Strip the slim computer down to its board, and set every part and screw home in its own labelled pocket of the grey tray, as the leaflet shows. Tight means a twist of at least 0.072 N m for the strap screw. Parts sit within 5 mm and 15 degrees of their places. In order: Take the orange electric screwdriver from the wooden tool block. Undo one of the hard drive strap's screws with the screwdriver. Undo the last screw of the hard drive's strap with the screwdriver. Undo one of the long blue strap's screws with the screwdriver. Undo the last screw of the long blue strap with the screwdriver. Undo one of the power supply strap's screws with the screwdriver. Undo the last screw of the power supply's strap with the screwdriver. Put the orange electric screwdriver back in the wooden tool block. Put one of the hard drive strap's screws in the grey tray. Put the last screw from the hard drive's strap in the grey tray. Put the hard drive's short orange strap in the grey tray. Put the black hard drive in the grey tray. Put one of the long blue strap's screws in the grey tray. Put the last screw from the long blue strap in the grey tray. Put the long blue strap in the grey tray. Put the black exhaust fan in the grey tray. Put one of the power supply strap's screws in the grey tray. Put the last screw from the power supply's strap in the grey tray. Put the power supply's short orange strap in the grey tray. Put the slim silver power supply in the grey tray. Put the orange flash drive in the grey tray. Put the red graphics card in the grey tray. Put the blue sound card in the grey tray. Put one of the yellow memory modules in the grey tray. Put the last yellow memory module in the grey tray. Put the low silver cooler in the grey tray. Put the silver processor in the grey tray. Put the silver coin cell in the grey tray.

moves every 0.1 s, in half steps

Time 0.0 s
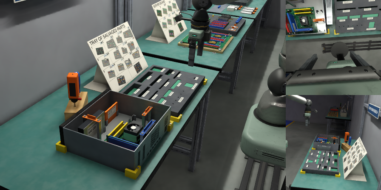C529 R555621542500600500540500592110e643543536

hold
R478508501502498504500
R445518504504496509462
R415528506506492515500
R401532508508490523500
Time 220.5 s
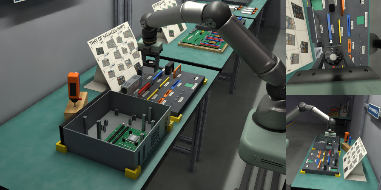C529 R513658612508598516591500458058e568575539

R517494604
R518492606e490536568
R519494608
R518494606
R518496606
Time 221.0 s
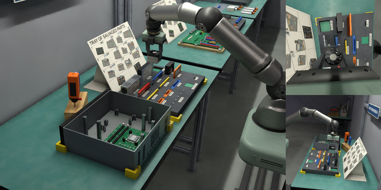C529 R518657641508598516591500458058e567586560

R517502604
R516512602
R515528589
R513546575
R509566555
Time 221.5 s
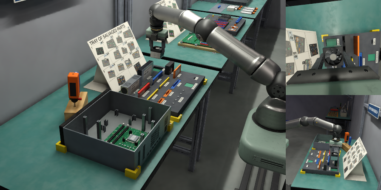C529 R522662667508598516591500458058e571605584

R506582539
R502578519
R501566508
R501536502
R500512500
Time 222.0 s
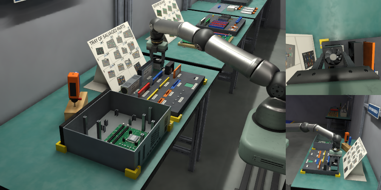C529 R523681673508598516591500458058e571616589

hold
hold
hold
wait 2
R500496500
hold
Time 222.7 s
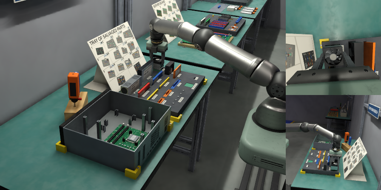C529 R523681672507598516591500458058e571616589

hold
hold
R501506502
R501512502
R498514501
R498514501
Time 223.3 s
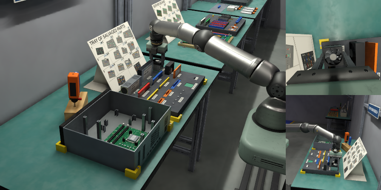C529 R523683673507598516591500458058e571617590

R500520500
R502522499
R500514500
R500504500
hold
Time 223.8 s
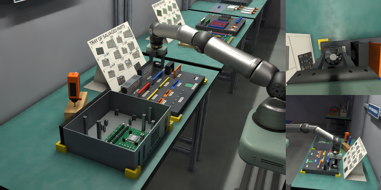C529 R523687673507598516591500458058e570619590

hold
R500500500500500500515
hold
hold
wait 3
R500472500
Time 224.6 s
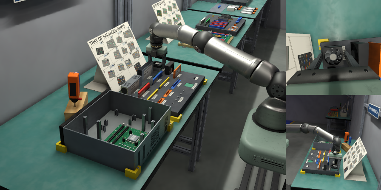C529 R523687673507598516591500458073e570619590

R499446498
R499434487
R496440476
R491448449
R488462427498500501477
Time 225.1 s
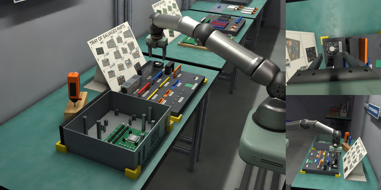C529 R522671667507598516591500458073e569606583

R485474406e476422415
R484488398496500502500e479432411
R481496392
R481500392496500500500
R481502392496500500500
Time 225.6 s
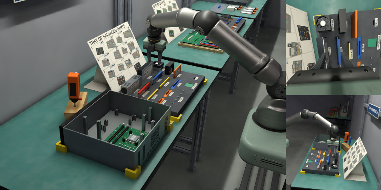C529 R517668639506599514591501458050e565588559

R481502392494500502500
R483502392
R483502392496500500500
R481502392496500500500
R482502394496500502500
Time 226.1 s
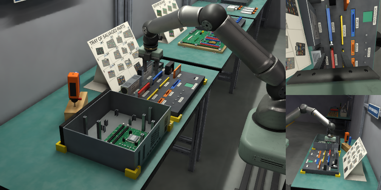C529 R513669609504599510591500458050e567577541

R481502392496500502500
R481502392494500502500
R483502392e510486443
R483502392496500500500e509488441
R481504392496500500500e512490447
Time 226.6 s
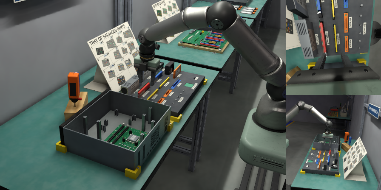C529 R508669582503600507591500458050e570572524

R480502395496500502500
R481502392496500502500
R483502392494500502500
R484506393
R481506392496500502500
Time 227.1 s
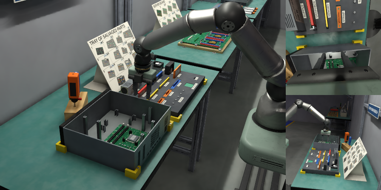C529 R503670549501600503591500458050e574570512

R481512392496500502500
R483518396496500502500
R482528399
R484538402498500501500
R488548422
